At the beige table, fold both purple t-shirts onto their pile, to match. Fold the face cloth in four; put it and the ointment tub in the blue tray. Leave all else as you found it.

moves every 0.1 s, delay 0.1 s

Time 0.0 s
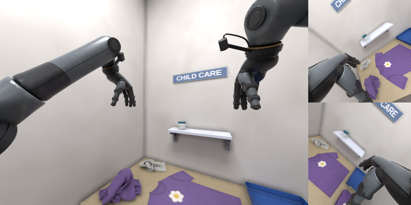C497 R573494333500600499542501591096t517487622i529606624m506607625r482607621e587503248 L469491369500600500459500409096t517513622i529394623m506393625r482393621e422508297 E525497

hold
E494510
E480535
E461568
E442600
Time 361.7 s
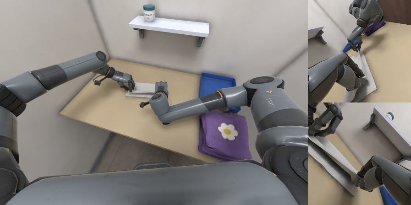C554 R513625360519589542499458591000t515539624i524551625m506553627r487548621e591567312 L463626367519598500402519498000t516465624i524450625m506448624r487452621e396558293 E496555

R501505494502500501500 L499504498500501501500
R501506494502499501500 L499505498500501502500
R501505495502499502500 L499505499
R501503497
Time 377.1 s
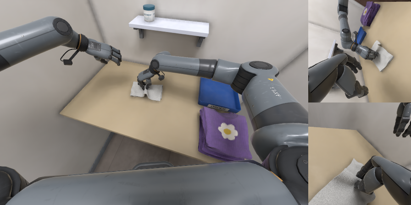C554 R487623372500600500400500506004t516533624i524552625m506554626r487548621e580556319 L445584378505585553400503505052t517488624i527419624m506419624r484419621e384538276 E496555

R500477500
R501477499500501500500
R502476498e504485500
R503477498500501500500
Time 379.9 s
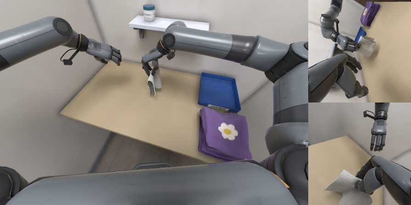C554 R497593368500600499402500521004t515533624i524552625m506554626r487548621e593542314 L445583378505585553400503505052t517488624i527419624m506419624r484419621e384538276 E496555

hold
hold
hold
hold
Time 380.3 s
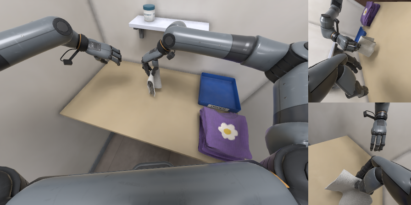C554 R497593368500600499402500521004t515533624i524552625m506554626r487548621e593542314 L445584378505585553400503505052t517488624i527419624m506419624r484419621e384538276 E496555

hold
R504499499500502500500
R509497498500505500500e507493495
R516495496500508500500
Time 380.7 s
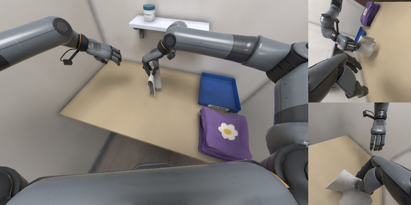C555 R499593368500600499403500525004t515533623i524552625m506554626r487548621e595540313 L445583378505585553400503505052t517488624i527419624m506419624r484419621e384538276 E496555

R521493496500510500500
R525493496500512499500
R528492496500513499500
R530492496500513500500m500483491
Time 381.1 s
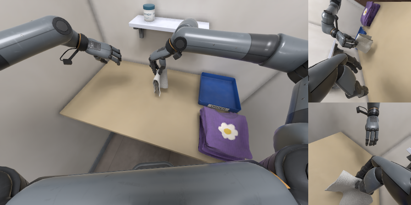C554 R509589367501600500409501541003t514533623i524552625m506555626r487548621e604536306 L445583378505585553400503505052t517488624i527419624m506419624r484419621e384538276 E496555

R530493496500513500500
R530494496499514500500
R530494497499514500500e517490478
R530496498500514500500e516490477
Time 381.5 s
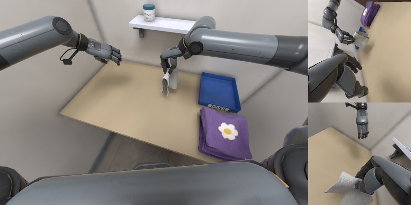C555 R522587365500600499419500559003t513533623i524551625m506555626r487548621e612533296 L445583378505585553400503505052t517488624i527419624m506419624r484419621e384538276 E496555

R530497498500514499500
R530499497499514499500
R531499498499514499500r500499500 L500500500
R531500500499514499500
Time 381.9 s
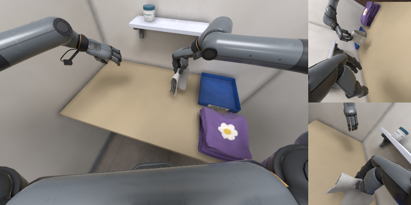C554 R534586364500600499432501573003t512534623i524550625m506555627r487548621e617531289 L445584378505585553400503505052t517488624i527419624m506419624r484419621e384539276 E496555

R531500501499514499500
R531500502499513499500
R532500503499513499500
R532500504499514499500
